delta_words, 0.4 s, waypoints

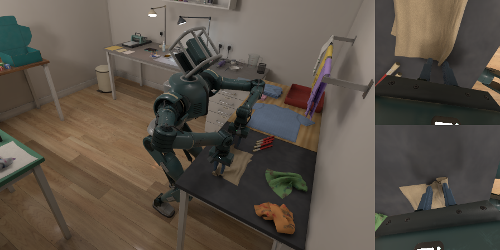R 209 795 776, 3 100 4, -86 1 51, 26. L 331 794 988, -3 100 -4, -86 0 51, 26. Base. Camera 1592, 4 57 82, 100 -6 0

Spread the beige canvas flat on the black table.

R right 40 up 19 near 16 tipaway 0 L right 35 up 18 near 25 cw 1 B500500500
